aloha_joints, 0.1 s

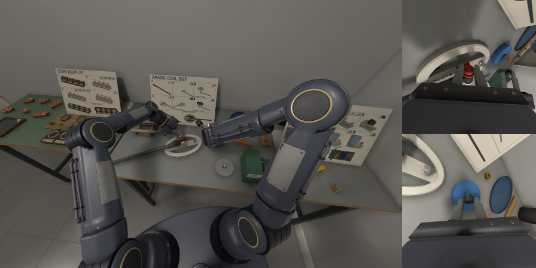R joints -7 25 12 123 -93 48 54, 486 -196 89, 58 -29 -76, 37 -74 56, 25. L joints -6 61 9 60 11 72 8, 557 -17 51, -27 -57 -78, 7 -81 58, 24. Torso joints 489. Base. Camera 49 -18 649, 64 -15 -76, -23 -97 0
[-0.097, 1.069, 0.159, 1.051, 0.194, 1.251, 0.137, 0.22, -0.116, 0.445, 0.214, 2.148, -1.624, 0.833, 0.944, 0.22, 0.489, 0.000, 0.000, 0.000]

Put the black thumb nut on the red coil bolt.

[-0.097, 1.069, 0.159, 1.052, 0.193, 1.251, 0.136, 0.00, -0.233, 0.507, 0.277, 2.224, -1.726, 0.898, 1.417, 0.00, 0.489, 0.000, 0.000, 0.000]
